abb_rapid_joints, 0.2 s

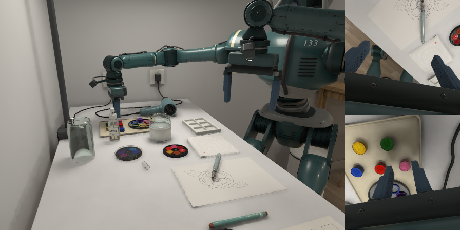R joints 69 73 -68 69 84 -90 25, 449 -570 48, 0 0 -100, -50 -86 0, 33. L joints 104 11 -88 77 -77 98 -113, 483 4 207, 0 0 -100, 0 -100 0, 110. Torso joints 268. Base. Camera 1094 232 379, -75 -58 -32, -62 79 0
T_ROB_R: MoveAbsJ [69.2,73.1,-68.3,68.6,83.7,-89.6,24.6], vmax, fine, tool0;
T_ROB_R: g_MoveTo 32.6;
T_ROB_L: MoveAbsJ [104.4,11.1,-87.8,76.8,-77.3,97.9,-113.1], vmax, fine, tool0;
T_ROB_L: g_MoveTo 110.0;
Set_torso [267.7];
Set_base [0.0,0.0,0.0];

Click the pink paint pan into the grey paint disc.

T_ROB_R: MoveAbsJ [67.5,74.3,-68.5,70.3,84.3,-88.0,25.3], vmax, fine, tool0;
Set_base [-0.1,0.1,0.0];
